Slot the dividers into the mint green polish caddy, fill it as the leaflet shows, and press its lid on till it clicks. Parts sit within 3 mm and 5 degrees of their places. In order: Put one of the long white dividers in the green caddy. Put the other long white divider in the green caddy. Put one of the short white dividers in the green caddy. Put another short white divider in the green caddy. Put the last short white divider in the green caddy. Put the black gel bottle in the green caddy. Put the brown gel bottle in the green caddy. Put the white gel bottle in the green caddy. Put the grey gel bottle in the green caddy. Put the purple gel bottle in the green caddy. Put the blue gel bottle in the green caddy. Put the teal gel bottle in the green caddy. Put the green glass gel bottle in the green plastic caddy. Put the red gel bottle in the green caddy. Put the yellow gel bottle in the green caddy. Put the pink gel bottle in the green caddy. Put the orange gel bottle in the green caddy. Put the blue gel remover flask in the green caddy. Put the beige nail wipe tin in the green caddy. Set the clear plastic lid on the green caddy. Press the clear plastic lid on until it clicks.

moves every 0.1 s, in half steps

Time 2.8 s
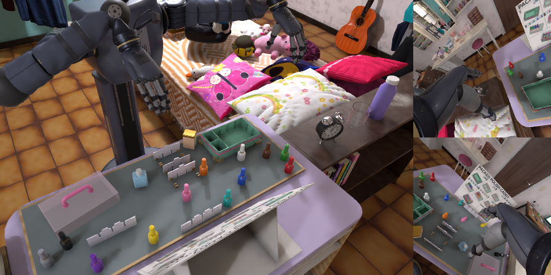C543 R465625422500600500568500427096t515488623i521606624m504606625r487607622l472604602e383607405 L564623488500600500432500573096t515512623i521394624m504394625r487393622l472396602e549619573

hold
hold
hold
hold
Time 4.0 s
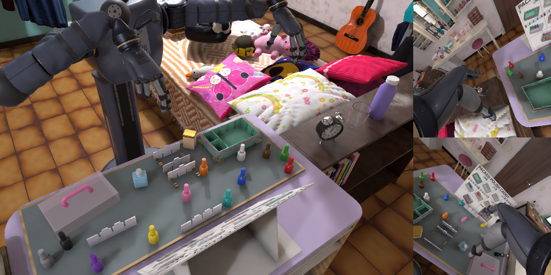C543 R465624423500600500568500427096t515488623i523606624m506606625r490540569l478538567e383607405 L564623488500600500432500573096t515512623i521394624m504394625r487393622l472396602e550619573

Rr500500498l501500496
R494498492t500506501i501490501m500493500r499500498l501500498
R484494470500502500500t500512501i501485501m500488500
R475490450t500512501i500486500m500488500
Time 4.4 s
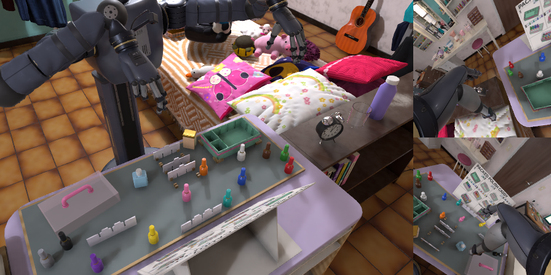C543 R463623418500600500567500426084t515496624i524593625m506598625r490540566l479539560e380608405 L564623488500600500432500573096t515512623i521394624m504394625r487393622l472396602e550619573

R467492438500502500500t500513500i500489500m500488500
R462494431500504500500t500512500i500488500m500488500
R461498430500504500500t500513500i500487500m500488500
R462500431500504500500t500513500i500488500m500488500
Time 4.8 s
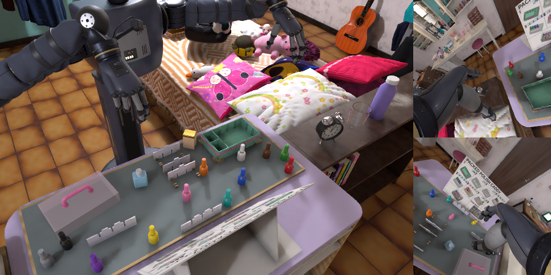C543 R455623403500600501566501425055t515511624i524578625m506583625r490540566l479539560e370611406 L564623488500600500432500573096t515512623i521394624m504394625r487393622l472396602e550619573

R462498431500504500500t500511500i500488500m501488500
R462498431500504500500t500510500i500488500m501488500
R464500430499504499500t500509500i500488500m500488500e461502511
R462500428t500509500i500495500m500488500e464504510
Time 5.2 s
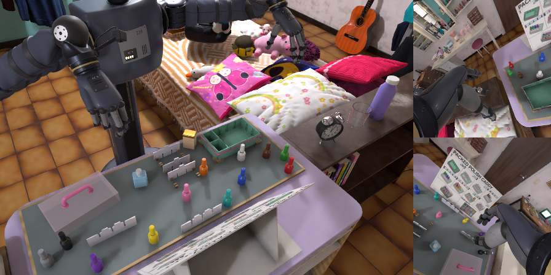C543 R447622388500600501564500423028t515523624i524564626m506568626r490540566l479539560e362613408 L564623488500600500432500573096t515512623i521394624m504394625r487393622l472396602e550619573

R461502430499504501500t500510500i500495500m500494500
R462508431499504501500t500509500i500497500m500494500
R464512432500504500500t500504500
R466522437500504500500t500500499m500499500
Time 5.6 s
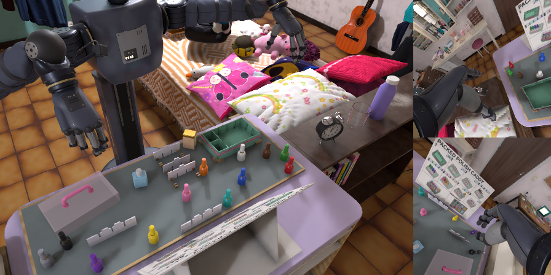C543 R439624373500600501561501421014t515532624i524561626m506561626r490540566l479539560e356615409 L564623488500600500432500573096t515512623i521394624m504394625r487393622l472396602e550619573

R467536441499504499500t500504499i499497499m500497499r500500499l500500499
R475550450499504499500t500501500i500499500m500499500
R483564468t500505499i500497499m500497499
R491572483499504501500t501507498i500497499m500496498r500500497l501500497
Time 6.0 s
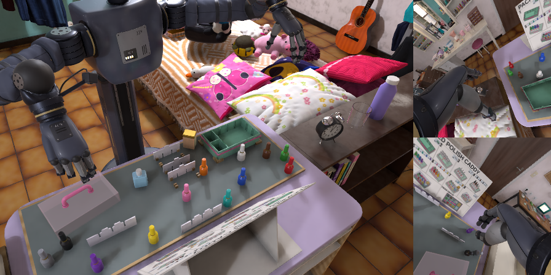C543 R434637364500600501560501420009t515535624i524558625m506559625r490540565l479539559e352619411 L564623488500600500432500573096t515512623i521394624m504394625r487393622l472396602e550619573

R497576494t500500501i500501500m500501500r500500501l500500501
R500578500500504500500m500502501l500500501
R500580500r500500502
R500580500499504499500t500498500e482508508
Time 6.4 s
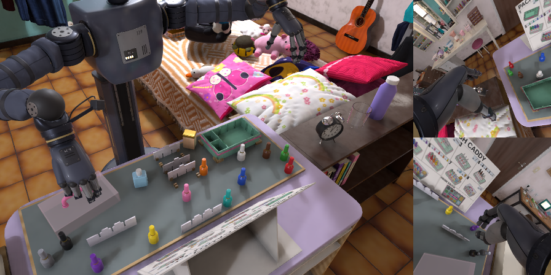C543 R434654363499600500557501418011t515534625i524560625m506560625r490540566l478539560e348623413 L564623488500600500432500573096t515512623i521394624m504394625r487393622l472396602e550619573

R500578500499504499500
R500576500500504500500
R499580501500504500500
R500574500
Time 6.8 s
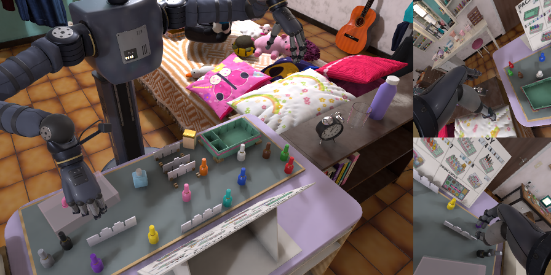C543 R434671363500600500555500416011t515533624i524560625m506560625r490540566l478539560e345626414 L564623488500600500432500573096t515512623i521394624m504394625r487393622l472396602e550619573

R500562500500502500500
R500544500500502500500
R499522501
hold
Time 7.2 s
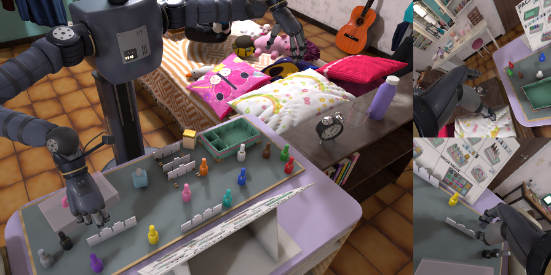C543 R434679363500600500554500416011t515533624i524560625m506560625r490540566l478539560e345628414 L564623488500600500432500573096t515512623i521394624m504394625r487393622l472396602e550619573

R500500500
R500500500
hold
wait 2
R501528499
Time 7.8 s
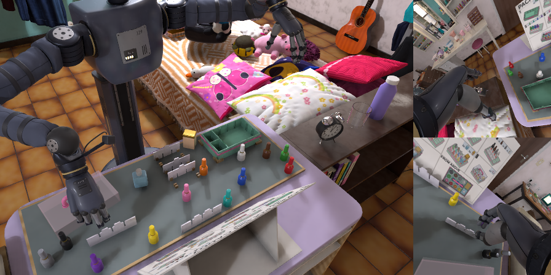C543 R434680363500600500554500416011t515533624i524560625m506560625r490540566l478539560e345628414 L564623488500600500432500573096t515512623i521394624m504394625r487393622l472396602e550619573

R503558494
R504564496
R501554499
R500538500
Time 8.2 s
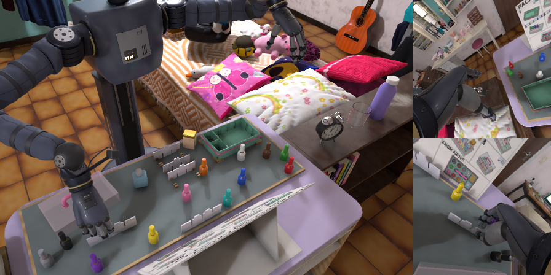C543 R434693362499600500554501416011t515533624i524560625m506560625r490540566l478539560e347632414 L564623488500600500432500573096t515512623i521394624m504394625r487393622l472396602e550619573

R499524501
hold
R500504500
hold
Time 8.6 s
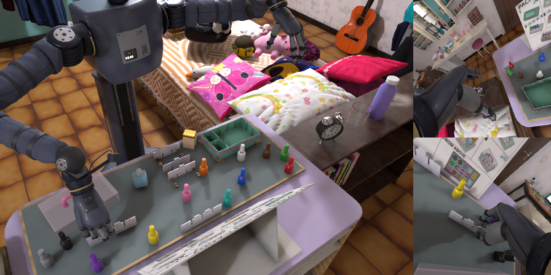C543 R434695363500600500554500416011t515533624i524560625m506560625r490540566l478539560e347632414 L564623488500600500432500573096t515512623i521394624m504394625r487393622l472396602e550619573

hold
Rt500504500i500497500m500496500
Rt500505500i500496500m500495500
Ri500496500m500495500
Rt500504500i500495500m500494500
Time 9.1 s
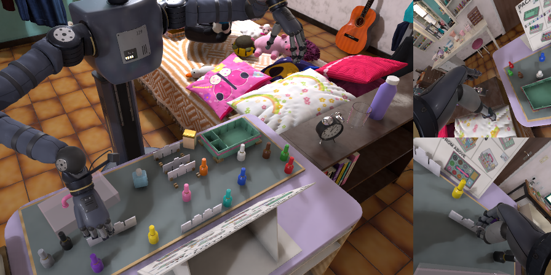C543 R434695363500600500554500416003t515538624i524556625m506555625r490540566l478539560e347632414 L564623488500600500432500573096t515512623i521394624m504394625r487393622l472396602e550619573

Rt500504500i500496500m500495500
Rt500499500i500495500m500499500
Rt500504498i499499499m500498498
Rt501509496i499498498m499496497r500501498l501500498
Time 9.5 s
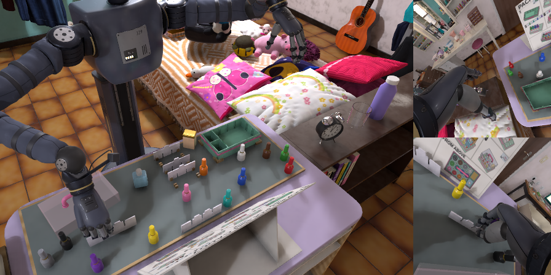C543 R434695363500600500554500416001t515537625i524552626m507553626r490540566l478539560e347632414 L564623488500600500432500573096t515512623i521394624m504394625r487393622l472396602e550619573

R500498500t501511497i499499499r500500497
R500484500t501509497r500500497l501501497
R501468501i499497499r500500497
R506446508t500507498i499495498r500500497l501500497
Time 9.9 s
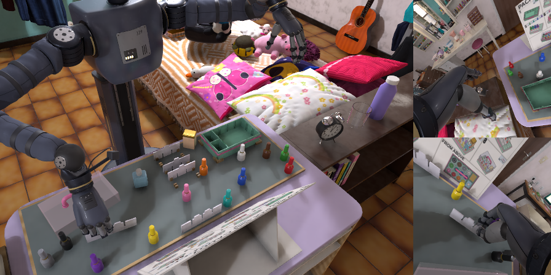C543 R434693362500600500554500416000t515540624i524555626m506553625r490540563l479539557e347632414 L564623488500600500432500573096t515512623i521394624m504394625r487393622l472396602e550619573

R515432519r500500497l500500498
R532434539499500499500
R550446558i499497499r500501497l500500498e522488488
R560462571
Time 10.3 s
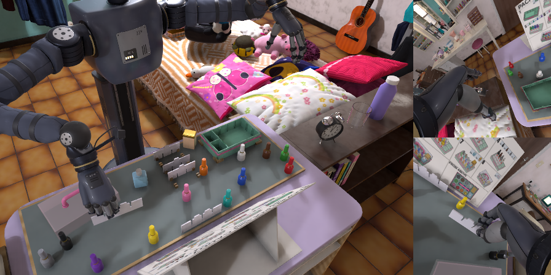C543 R441678371501600499554499416000t515539624i523554625m506553625r490540560l479540554e349629413 L564623488500600500432500573096t515512623i521394624m504394625r487393622l472396602e550619573

R563476576500500500500r500501497l500501498
R565488577
R565494577499500499500
R566498579i500496498r500501499l500501499e564506480
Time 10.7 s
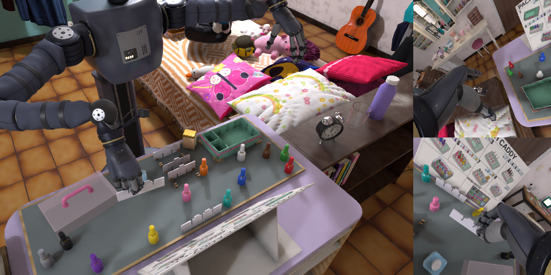C543 R455674387501600498554498416000t515539624i523554625m506553625r490541557l478540552e360631409 L564623488500600500432500573096t515512623i521394624m504394625r487393622l472396602e550619573

R566500579
R566498579
R565500580500498500500r499501499l500501499
R566500579499498499500
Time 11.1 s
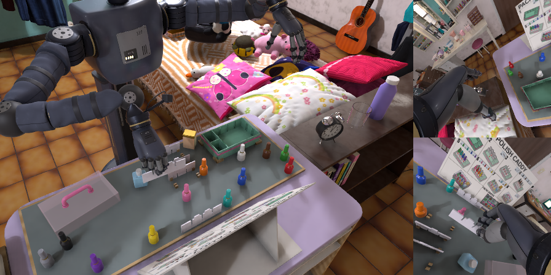C543 R470674405501600498554498416000t515539624i524554625m506553625r490542556l478541551e377633405 L564623488500600500432500573096t515512623i521394624m504394625r487393622l472396602e550619573

R566500579
R565500580e598506505
R565500580499500499500e598502510
R565500577e602502519
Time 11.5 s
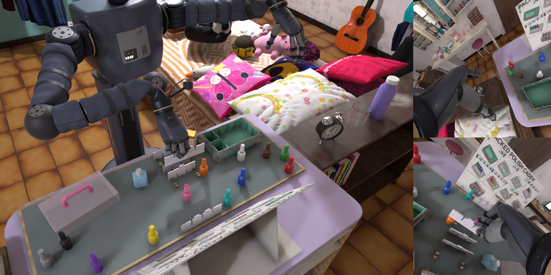C543 R484674422502600497555496416000t515539624i524554625m506553625r490542556l478542551e398635406 L564623488500600500432500573096t515512623i521394624m504394625r487393622l472396602e550619573

R565500577
R566500579
R565500580499500499500
R564500579
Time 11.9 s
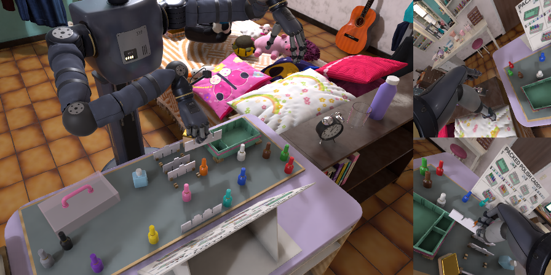C543 R497675437502600497555496416000t515539624i524554625m506553625r490542556l478542551e420637413 L564623488500600500432500573096t515512623i521394624m504394625r487393622l472396602e550619573

R564500579e588494549
R566500579499498499500e586468551
R566502579e581474557
R565508577499500499500e574494564
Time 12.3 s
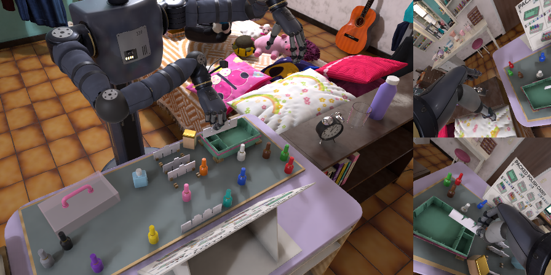C543 R511675454503600495555494417000t515539624i524554625m506553625r490542556l478542551e439633425 L564623488500600500432500573096t515512623i521394624m504394625r487393622l472396602e550619573

R560518573e566492565
R544528556500500497500e549488553
R529532537e529498534
R512522516e514506518
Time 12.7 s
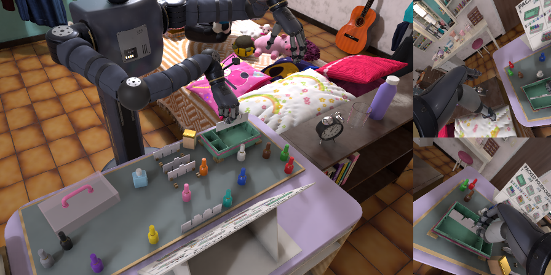C543 R523679468503600494555493417000t515539624i524554625m506553625r490542556l478542551e450632436 L564623488500600500432500573096t515512623i521394624m504394625r487393622l472396602e549618574

Re501500501
R499500499
hold
hold
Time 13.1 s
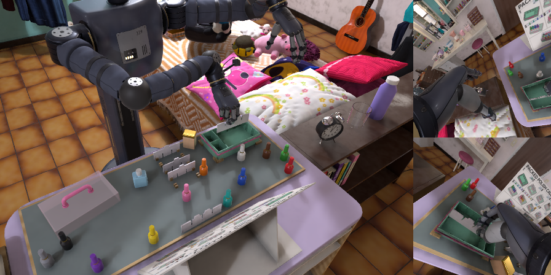C543 R524681469504600495555493417000t515539624i524554625m506553625r490542556l478542551e450632436 L564623488500600500432500573096t515512623i521394624m504394625r487393622l472396602e550619573

hold
hold
R503500497496494507500
R504502496494490513500
R503500497495492509500
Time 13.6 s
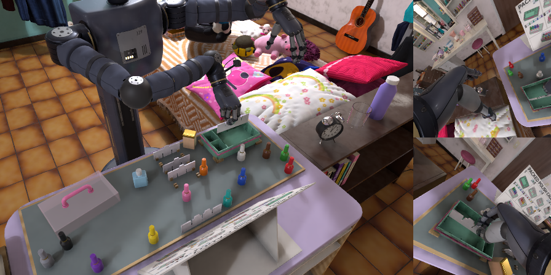C543 R524682469499600492558494419000t515539624i524554625m506553625r490542556l478542551e451631437 L564623488500600500432500573096t515512623i521394624m504394625r487393622l472396602e550619573

hold
hold
hold
hold
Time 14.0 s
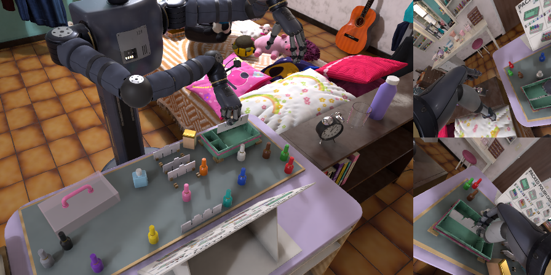C543 R524682469498600491560494420000t515539624i524554625m506553625r490542556l478542551e451631437 L564623488500600500432500573096t515512623i521394624m504394625r487393622l472396602e550619573

hold
R501502501499500501500
R503506500499500504500
R501506501
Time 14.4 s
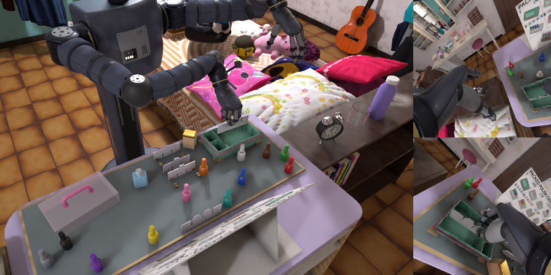C543 R525683469496600491560495420000t515539624i524554625m506553625r490542556l478542551e452631438 L564623488500600500432500573096t515512623i521394624m504394625r487393622l472396602e550619573

R500506500t499508497i499497499m500497499r500501500
R501504501
R503504503
R502506504501498496500
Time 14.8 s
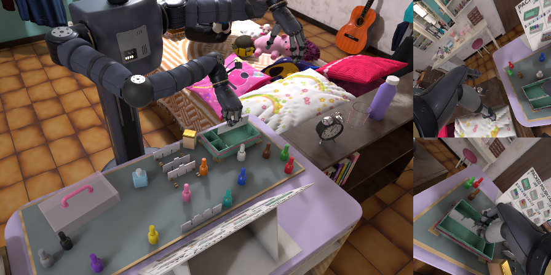C543 R525683469497600491560495420000t514540624i524554625m506553626r490543556l478542551e452631439 L564623488500600500432500573096t515512623i521394624m504394625r487393622l472396602e550619573

R497508500504500493500
R496508496507500493500
R496510496505500494500
R497508497
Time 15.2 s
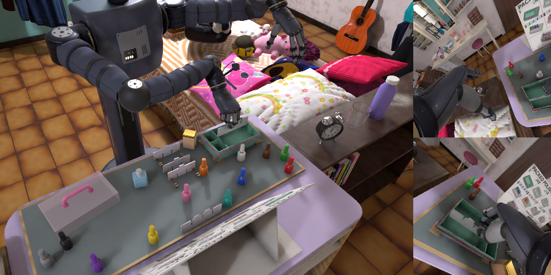C543 R524686469501600495560495420000t514540624i524554625m506553626r490543556l478542551e450633436 L564623488500600500432500573096t515512623i521394624m504394625r487393622l472396602e550619573

hold
hold
hold
hold
R499512499t501507498i499496499m500496498
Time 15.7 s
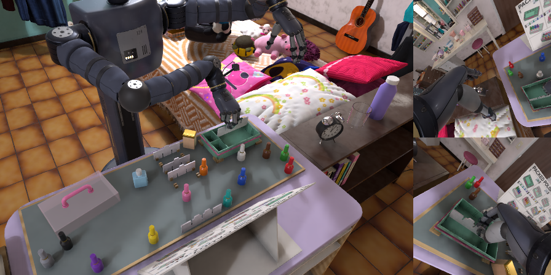C543 R524686469501600494560495420000t514540624i524554625m506553626r490543556l478542551e449634436 L564623488500600500432500573096t515512623i521394624m504394625r487393622l472396602e550619573

R499526499
R499532499e494532503
R499530501e493540505
R499522501
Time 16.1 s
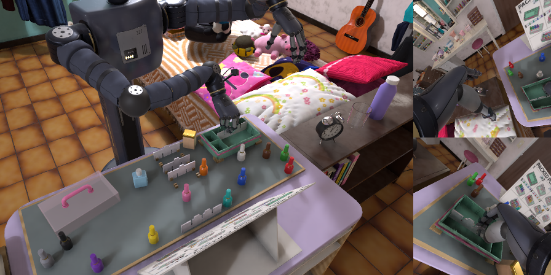C543 R524692468501600495560495420000t515539624i523554625m507553625r490543556l478542551e448640437 L564623488500600500432500573096t515512623i521394624m504394625r487393622l472396602e550618573

R500514500
R500506500
hold
hold
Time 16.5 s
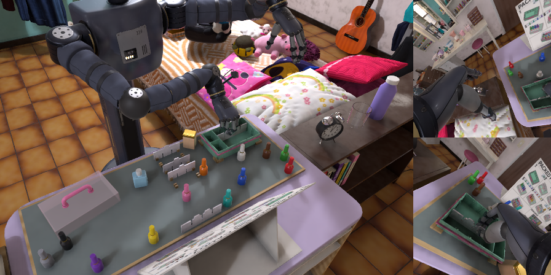C543 R524694469502600494560495420000t515539624i523554625m507553625r490543556l478542551e448641437 L564623488500600500432500573096t515512623i521394624m504394625r487393622l472396602e550619573

hold
Rt500504499i500498499m500498499
R500498500t500499500i500500501m500499500
Rt500498500i500502500m500502500
Rt500497500i500503500m500503500
Rt500497500i500504500m500504500
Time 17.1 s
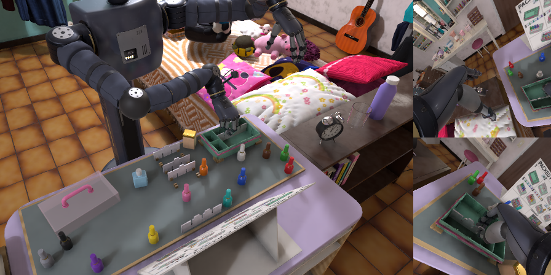C543 R524693469501600494560495420003t515537624i523555625m507555625r490543556l478542551e448641437 L564623488500600500432500573096t515512623i521394624m504394625r487393622l472396602e550619573

R500496500t500497500i500504500m500505500
R499476499m500504500r500499502l500500503
R499452499r500498506l501498505
R499426499r500499504l501497506
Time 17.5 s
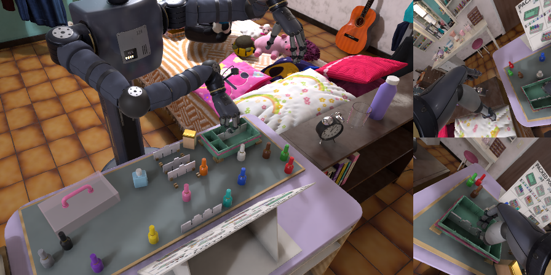C543 R524688468502600494560495420010t515534624i523559625m507560626r490542558l478542553e448639436 L564623488500600500432500573096t515512623i521394624m504394625r487393622l472396602e550619573

R498408496r500499506l501499503e505440491
R495404479r500499505l500500502e496418480
R488410460503502500500l500500502e481408467
R480428436r500500502e461428457
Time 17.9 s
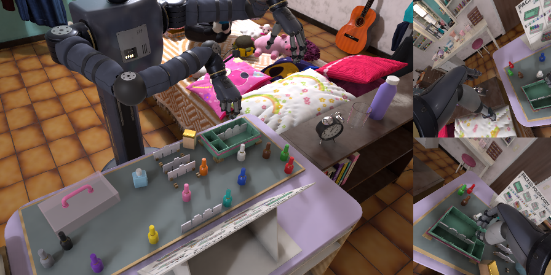C543 R523668464502600495559495420011t515534624i523559625m507560626r490540565l478540557e447623432 L564623488500600500432500573096t515512623i521394624m504394625r487393622l472396602e549618574

R474448418r500500501e451460450 Le500504497
R472464405501500501500l501500501e441482446
R472476402e436486448
R471492401501502501500
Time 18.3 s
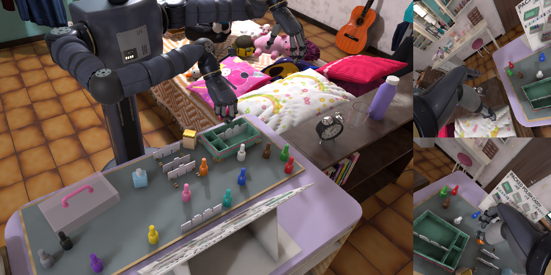C543 R518660447501600496559496419011t515534624i523559625m507560626r490540566l479540559e435617421 L564623488500600500432500573096t515512623i521394624m504394625r487393622l472396602e550619573

R472496399l500499501
R471500398
R469500400501502501500
R469500400
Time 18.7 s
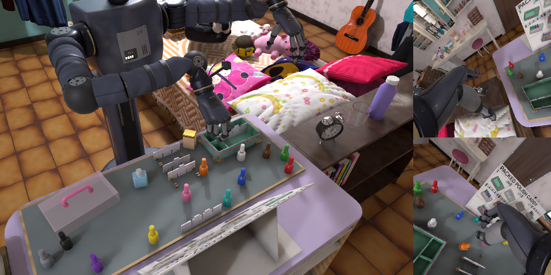C543 R511659422501600497558497419011t515534624i523559625m507560626r490540566l478539560e421618412 L564623488500600500432500573096t515512623i521394624m504394625r487393622l472396602e550619573

R471498401
R471500401
R472500399501502499500
R471500398503502500500
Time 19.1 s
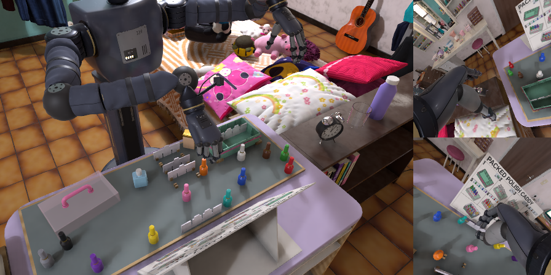C543 R504659400501600498557498418011t515534624i523559625m507560626r490540566l478539560e410620408 L564623488500600500432500573096t515512623i521394624m504394625r487393622l472396602e550619573

R469500400
R471504401
R474512406500502500500
R483546439e484516497
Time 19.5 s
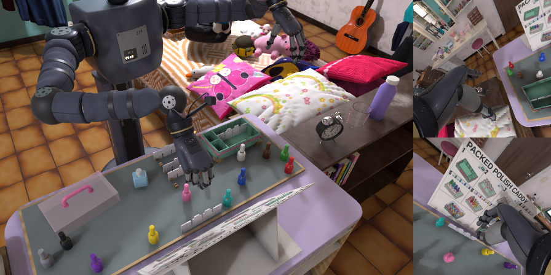C543 R498660379500600499557500418011t515534624i523559625m507560626r490540566l478539560e404622406 L564623488500600500432500573096t515512623i521394624m504394625r487393622l472396602e550619573

R492580474
R500588494500500500500
R500574500
R500542503
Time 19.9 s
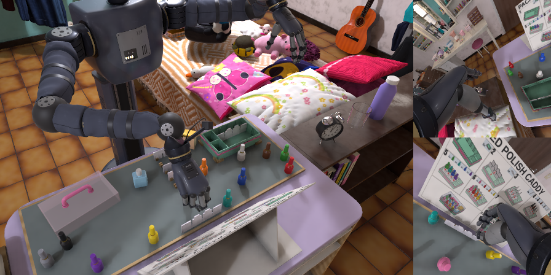C543 R497677375500600500556500417011t515534624i523559625m507560626r490540566l478539560e402629406 L564623488500600500432500573096t515512623i521394624m504394625r487393622l472396602e550619573

R499514501
hold
hold
hold
hold
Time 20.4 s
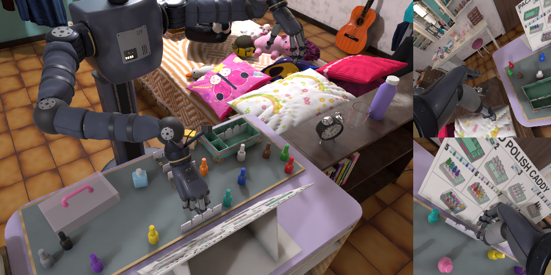C543 R497679375500600500556500417011t515534624i523559625m507560626r490540566l478539560e402630406 L564623488500600500432500573096t515512623i521394624m504394625r487393622l472396602e550619573

R500500500
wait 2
R501530499500502500500
R503558497
R503564497
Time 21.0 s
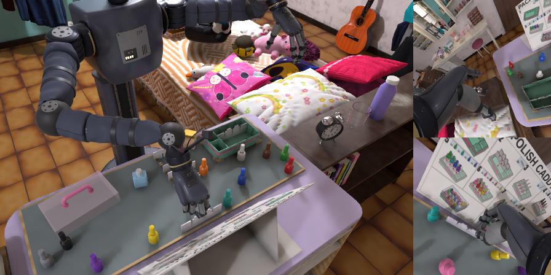C543 R497685375500600500556500417011t515534624i523559625m507560626r490540566l478539560e403633407 L564623488500600500432500573096t515512623i521394624m504394625r487393622l472396602e550619573

R500552497e503516503
R499538499
R499524501
hold
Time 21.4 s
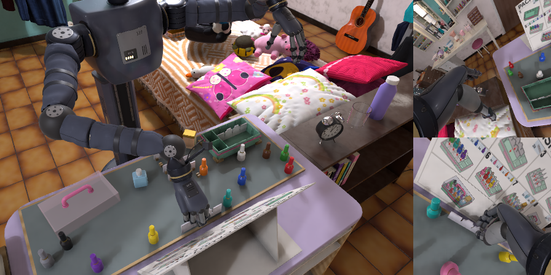C543 R497694375500600500556500417011t515534624i523559625m507560626r490540566l478539560e404636407 L564623488500600500432500573096t515512623i521394624m504394625r487393622l472396602e550619573

R500502500
hold
hold
Rt500504500i500496500m500495500
Ri500495500m500494500
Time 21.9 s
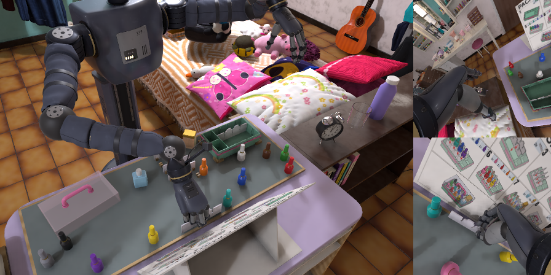C543 R497695375500600500556500417007t515536624i523558626m507558626r490540566l478539560e404636407 L564623488500600500432500573096t515512623i521394624m504394625r487393622l472396602e550619573

Rt500505500i500495500m500494500
Rt500504500i500495500m500494500
R500498500t500504500i500495500
R500486500t500503498i500498499m499498498l501500499
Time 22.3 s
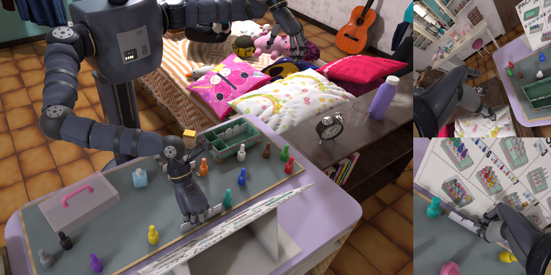C543 R497694375500600500556500417000t515538625i524553626m507553627r490540566l478539560e404636407 L564623488500600500432500573096t515512623i521394624m504394625r487393622l472396602e550619573

R500470500t501508497i499498498m499497497r500500497l501501498
R500448500t501510496i499498498m499497497l501500497
R499430501i499497498m500496498r500500497l501500497
R499414501i499496499r500500497l501500497
